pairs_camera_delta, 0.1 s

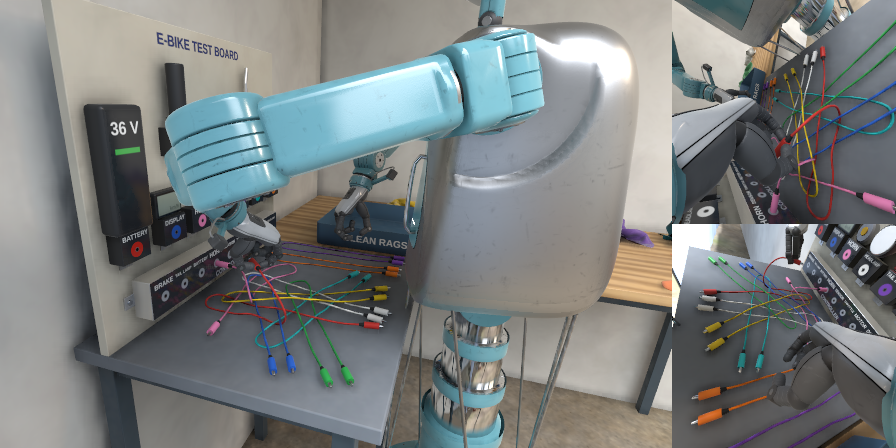R 54 40 1015, 23 96 14, -85 27 -44, 12, tips 17 28 106, 18 66 108, 6 43 74. L -160 90 767, -23 80 55, -83 13 -54, 1, tips 18 -35 106, 19 -57 108, 6 -45 63. Base. Camera 429, 4 -95 -30

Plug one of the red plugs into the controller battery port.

R: position x=+0 y=+0 z=+0 grip=+1 thumb thumb_x=+0 thumb_y=+0 thumb_z=+0 index index_x=+0 index_y=+0 index_z=+0 middle middle_x=+0 middle_y=+0 middle_z=+1 | L: position x=-15 y=-4 z=+4 rotation rx=+0.4 ry=-9.5 rz=-3.0 grip=-1 thumb thumb_x=+1 thumb_y=-8 thumb_z=-3 index index_x=+2 index_y=+11 index_z=-7 middle middle_x=+0 middle_y=+0 middle_z=+0 | base forward=+0 left=+0 turn_left=+0.0
